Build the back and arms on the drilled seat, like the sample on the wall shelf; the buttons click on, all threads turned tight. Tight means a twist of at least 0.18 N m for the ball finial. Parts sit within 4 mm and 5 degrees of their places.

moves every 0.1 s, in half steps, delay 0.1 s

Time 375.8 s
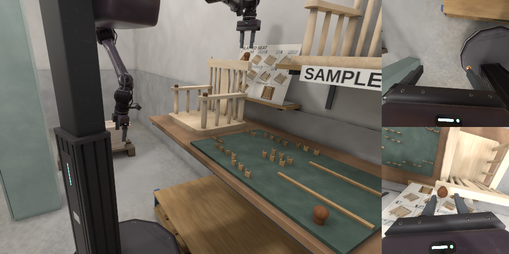C519 R569490547500600500422500563044e517440477 L407604515482597514551521417110e386478545

R481490507500464500500
R479492506500464500500
R477490506500464500500
R479490506500464500500
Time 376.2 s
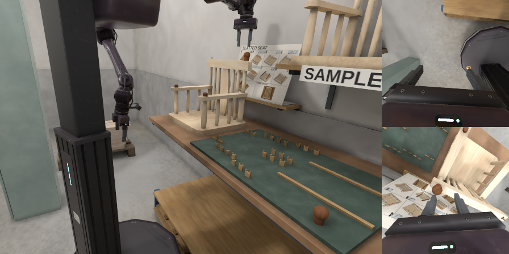C519 R565488551501600500408501539044e516441478 L407604515482597514551521417110e386478545

R481490507500464500500
R481490507500462500500
R479490506500462498500
R480490504500464498500
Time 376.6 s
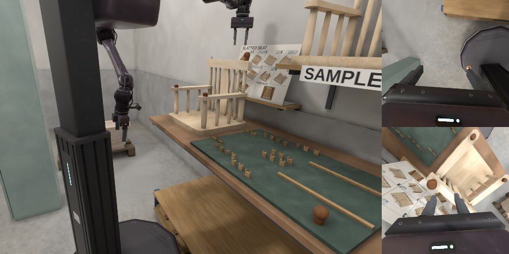C519 R562486554501600499401501511044e515440478 L407604515482597514551521417110e386478545

R480492504500464500500
R482494503500464500500
R482498499500464500500
R482502495500462500500
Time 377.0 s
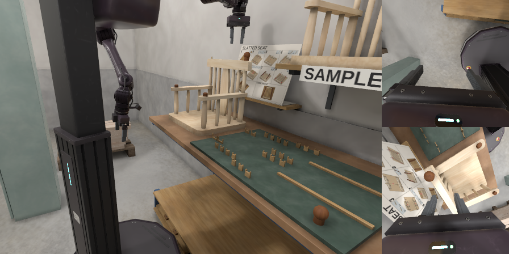C519 R558485557502600499401502484044e513442479 L407604515482597514551521417110e386478545

R485504491500462498500
R485510483500464498500
R486518475500464500500
R489526467500464500500
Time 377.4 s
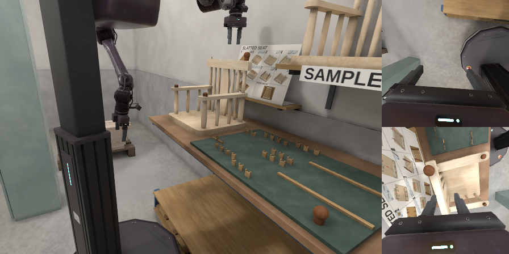C519 R554487556503600500410503456044e513454476 L407604515482597514551521417110e386478545

R493534459500466498500
R496546448500470498500
R499556434498472496500
R502564426498476496500
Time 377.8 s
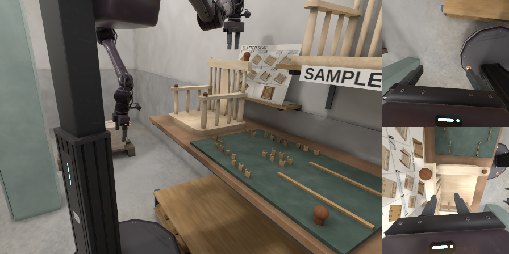C519 R553496546504600501424504435044e515473467 L407604515482597514551521417110e386478545

R506568420498484498500
R509570418500490498500
R511568419500492498500e485566433
R512568419498494498500
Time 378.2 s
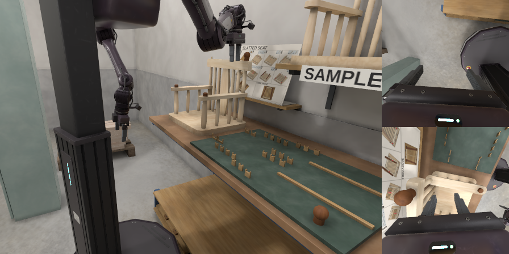C519 R554511530507600501432506426044e513490451 L407604515482597514551521417110e386478545

R512568419498498496500
R511568419500498496500
R511566417
R511566417498496500500
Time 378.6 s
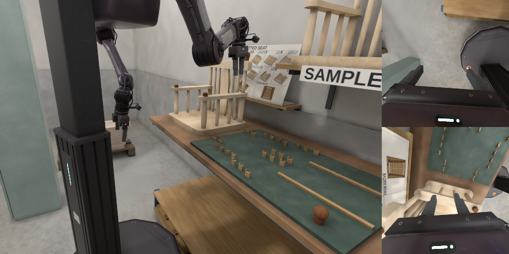C519 R557526512510600501435507425044e508501435 L407604515482597514551521417110e386478545

R509564416
R507564414498496502500
R505562412498494502500
R503560410498494502500
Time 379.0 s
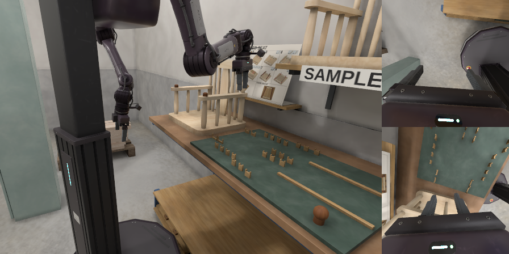C519 R558540494509600500437506422044e500507421 L407604515482597514551521417110e386478545

R501556410498494504500
R499554410498492504500
R499554408498492506500
R496550405495492508500
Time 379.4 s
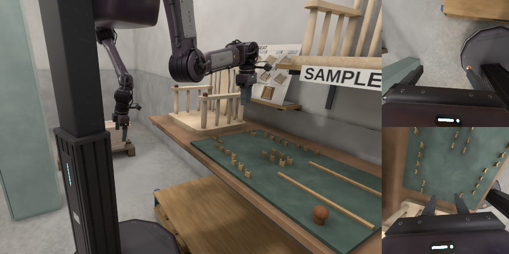C519 R559553474506600499442503419044e490509411 L407604515482597514551521417110e386478545

R494546405495490510500
R492544403495488510500
R490540401495488512500
R492534399495490512500
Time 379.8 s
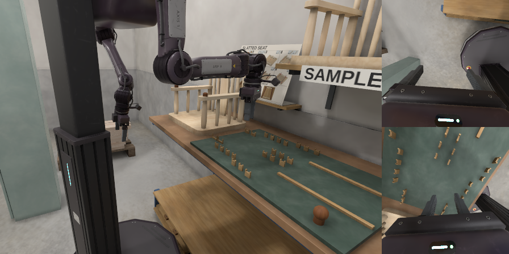C519 R557563453499600496448496415044e480509407 L407604515482597514551521417110e386478545

R496530397495490510500
R500528396495490508500
R506524396498492506500
R510522396498494502500
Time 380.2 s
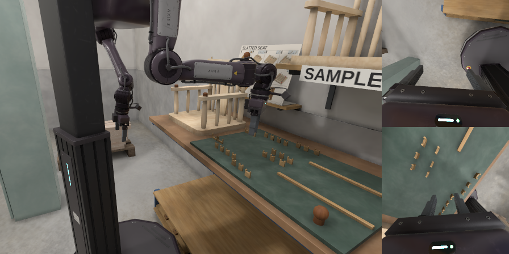C519 R556570431492599493455490411044e475509405 L407604515482597514551521417110e386478545

R514518397498494500500
R516518395500494500500
R520516397502496500500
R522514399502496498500
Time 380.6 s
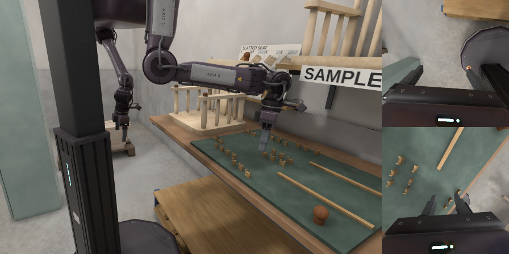C519 R560575408491599493460490409044e475509406 L407604514482597514551522417110e386478545

R524510398500496496500
R526510398502498496500
R528510398502498496500
R530508400502498494500
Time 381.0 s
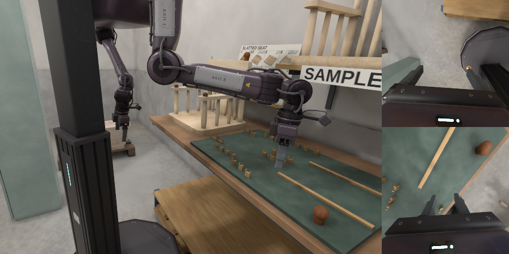C519 R565577386493600495461493408044e483509406 L407604514482597514551522417110e386478545

R530508398504498494500
R530506402504498494500
R529504410502498494500
R524502424502500494500
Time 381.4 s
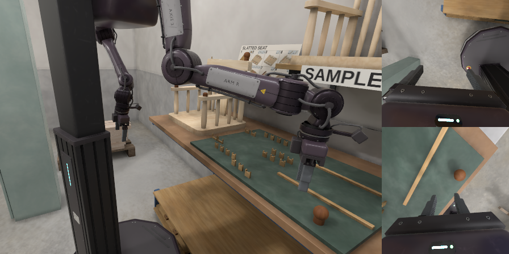C519 R572579364497600498463497407044e494508401 L407604514482597514551522417110e386478545

R516502445502500494500
R509500467
R503498486500500498500
hold
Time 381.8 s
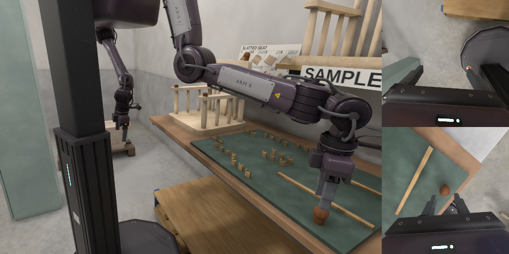C519 R576580353500600500463500407044e499506397 L407604514482597514551522417110e386478545

hold
hold
hold
R498498498
hold
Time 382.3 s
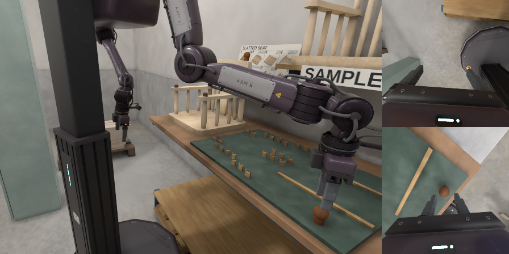C519 R576580354500600500463500407044e499506397 L407604514482597514551522417110e386478545

hold
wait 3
R498498504
R498498506
hold
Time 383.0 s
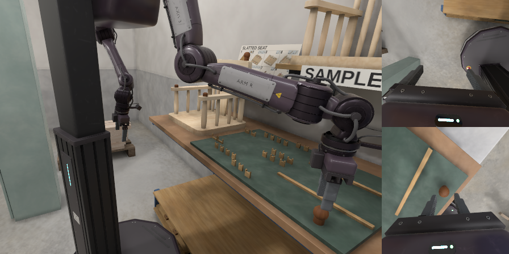C519 R576580354500600500463500407044e499506398 L407604514482597514551522417110e386478545

hold
hold
R502516500
R506534500
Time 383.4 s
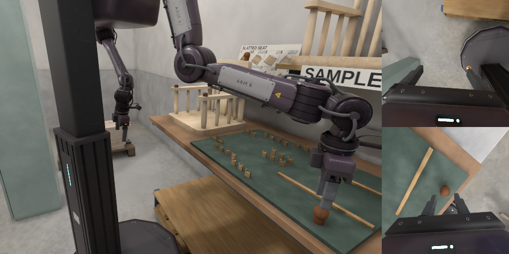C519 R576581354500600500463500407044e499506397 L407604514482597514551522417110e386478545

R506540500500500502500
R504540498e514492479
R500536498e511494483
R496530500e509494491
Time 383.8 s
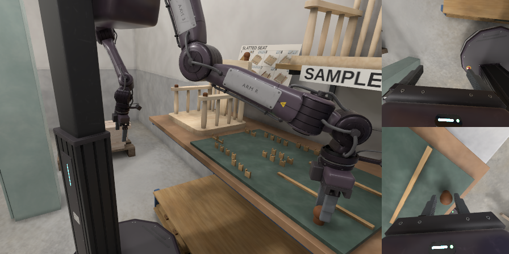C519 R577591354499600500463500407044e503505393 L407604514482597514551522417110e386478545

R498514502
hold
R498498500
hold
R498498500500500498460
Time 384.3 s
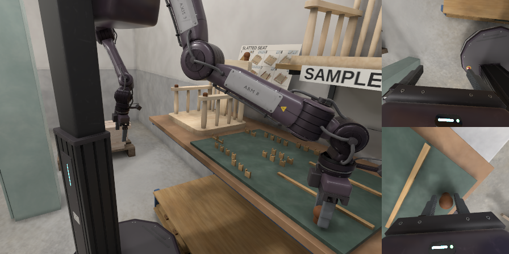C519 R577593354499600500463500407044e503504393 L407604514482597514551522417110e386478545

R498498500500500498460
R498498500500500500460
R498498500
R498498500500500500463
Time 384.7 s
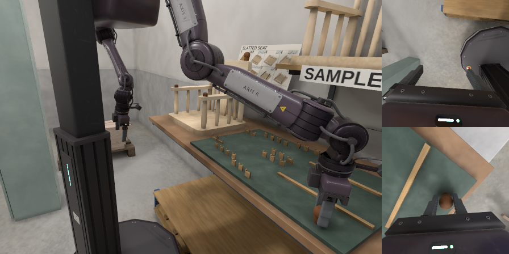C519 R577593354500600500463500407030e503504393 L407604514482597514551522417110e386478545

hold
R498496500
R498480500
R498460502
R494444506
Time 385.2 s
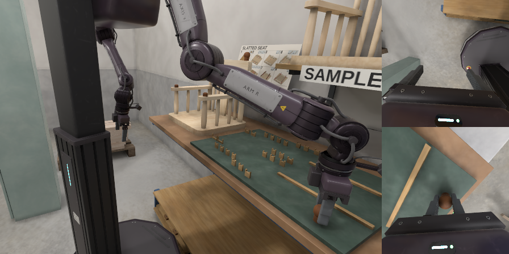C519 R577590354500600500463500407030e502505394 L407604514482597514551522417110e386478545

R491436511500498498500
R484434525
R479436540498498496500
R480438555495500492500
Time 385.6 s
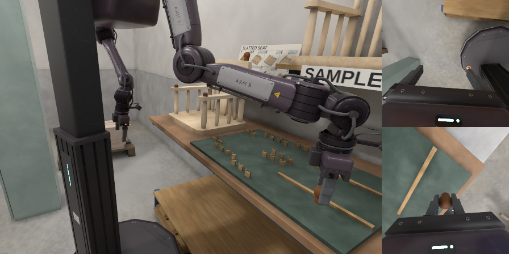C519 R575576358501600500464500407030e494508401 L407604514482597514551522417110e386478545

R483438567493502489500
R488440573489508487500
R494442574487512485500
R500450570487510481500
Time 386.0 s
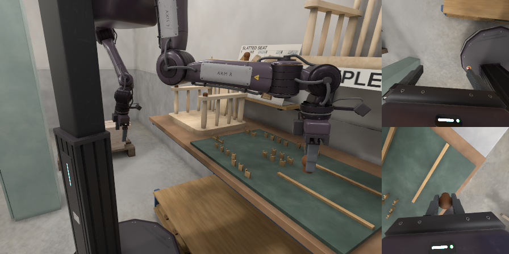C519 R572563373510599492460496408030e480509407 L407604515482597514551522417110e386478545

R505458567488508479500
R506474555490502479500
R509488539494496479500
R512500527498490480500
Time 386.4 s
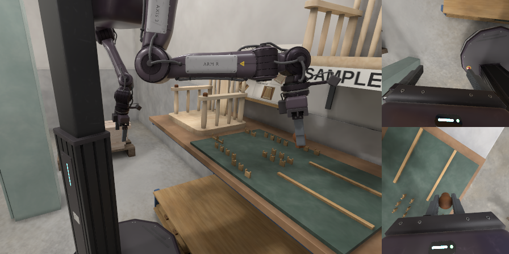C519 R574555387525595482456494410030e469507397 L407604514482597514551522417110e386478545

R513508517499486482500
R509510509501488484500
R506510502501490488500
hold
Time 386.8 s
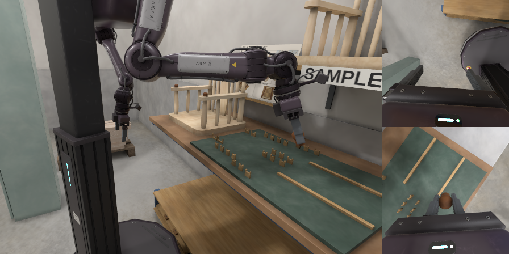C519 R576557390538591484463499407030e465506396 L407604514482597514551522417110e386478545

hold
hold
hold
R500500500
R500500498
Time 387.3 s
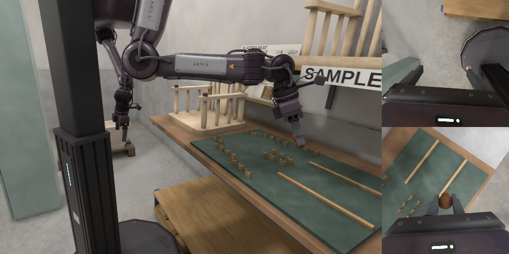C519 R577558390539591485465500406030e465506396 L407604515482597514551522417110e386478545

hold
hold
hold
B501503502
B503510506
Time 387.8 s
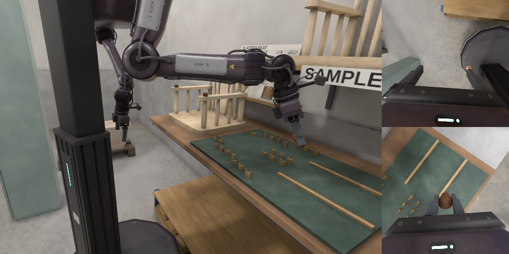C519 R577558390539591485465500406030e465506397 L407604515482597514551522417110e386478545

B507522513
B510534520
B513544526
B515551530
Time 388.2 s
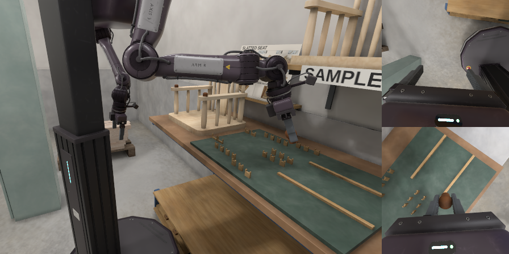C519 R573558406540591487469500405030e459506410 L398604523481597514555522419110e372478555

B516556533
B516558535
B516558535
B515555533
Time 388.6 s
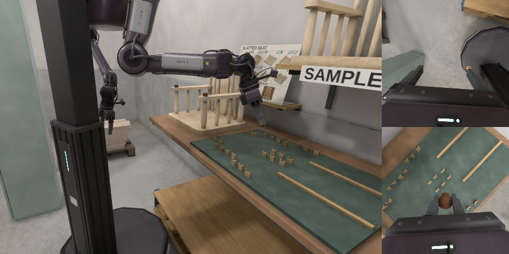C519 R560558443541591491479499402030e447506436 L374604541480597511563521425110e345478570

B514550531
B513543527
B510535521
B507525514
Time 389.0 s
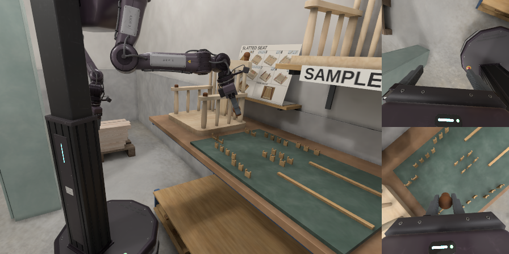C519 R546557474542591494488499401030e435506454 L352604554480597510569521431110e323478579

B504513508
hold
hold
hold
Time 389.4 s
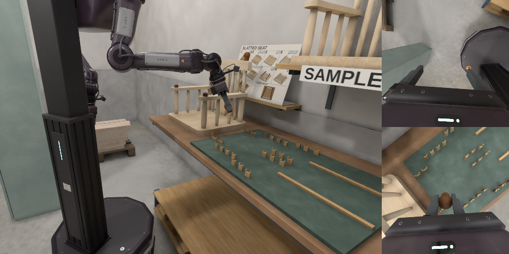C519 R543557480542591495490499400030e433506458 L347604557479597509571521433110e319478581

hold
hold
R496496502
hold
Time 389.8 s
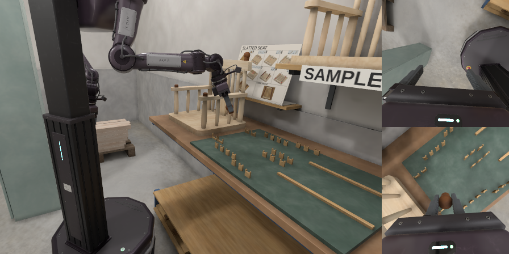C519 R543558480542591495490500400030e433506457 L347604557479597509571522433110e319478581

hold
hold
R497490516
R493476538
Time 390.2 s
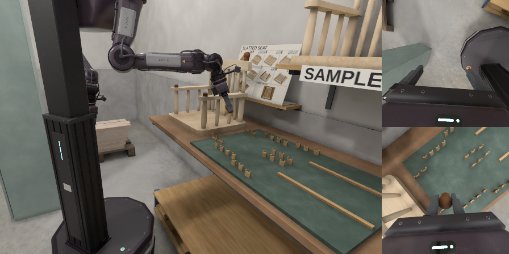C519 R543558480542591495490500401030e433506457 L347604557479597509571522433110e319478581

R491462559
R490454573
R489450581502500502500
R489448585
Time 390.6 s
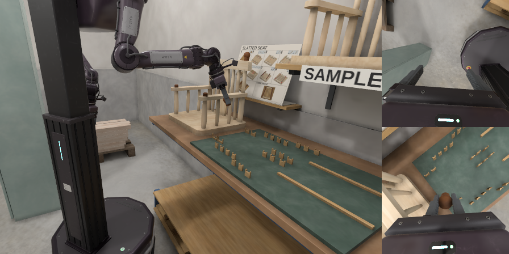C519 R541549494542591495490499401030e442506452 L347604557479597509571522433110e319478581

R491446588
R491448588
R491446588502498500500
R493446588
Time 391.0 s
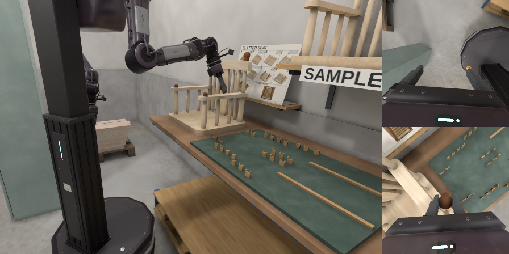C519 R539538514541591496490500400030e458505452 L347604557479597509571522433110e319478581

R493446588504498498500
R493446588
R495448588502498500500
R497448586502496500500
